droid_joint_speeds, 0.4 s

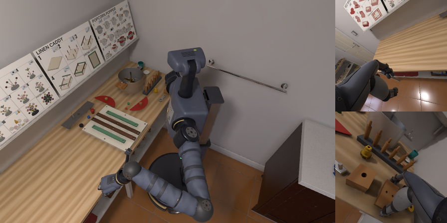R joints -39 3 89 108 66 -79 -42, 22 -602 869, 0 0 -100, 85 -53 0, 83, tips 15 -3 125, 23 97 127, 6 91 125, -10 40 65, -21 39 59. L joints 112 95 -96 126 79 -73 32, 430 399 1123, 0 0 -100, -100 0 0, 33, tips 14 -23 124, 23 -70 125, 6 -71 125, -10 -40 66, -22 -39 60. Torso joints 745. Base. Camera 274 784 2090, -12 -65 -75, -99 10 7

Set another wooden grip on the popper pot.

[0.00, 0.00, 0.00, 0.00, 0.00, 0.00, 0.00, 0.33, -0.001, 0.017, 0.000, 0.000, -0.013, 0.001, 0.000, -0.023, -0.004, 0.000, 0.000, -0.009, 0.002, 0.000, -0.008, 0.00, 0.00, 0.00, 0.00, 0.00, 0.00, 0.00, 0.66, 0.000, 0.000, 0.000, 0.000, 0.000, 0.000, 0.000, 0.000, 0.000, 0.000, 0.000, 0.000, 0.000, 0.000, 0.000, 0.000, 0.000, 0.000, 0.000]
